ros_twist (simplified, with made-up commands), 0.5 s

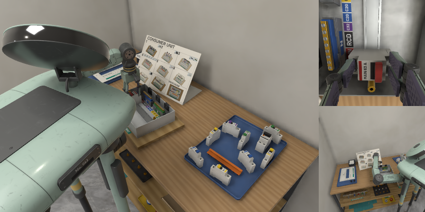R 598 157 103, 0 0 -100, -90 44 0, 55. Base. Camera -183 -508 829, 65 42 -63, 51 -86 -4

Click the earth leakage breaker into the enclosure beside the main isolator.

twist: {linear: {x: 0.010, y: -0.146, z: 0.076}, angular: {x: -0.01, y: 0.00, z: 0.05}}
gripper: {position: 0.068}
cmd_vel: {linear: {x: 0.000, y: 0.000}, angular: {z: 0.000}}
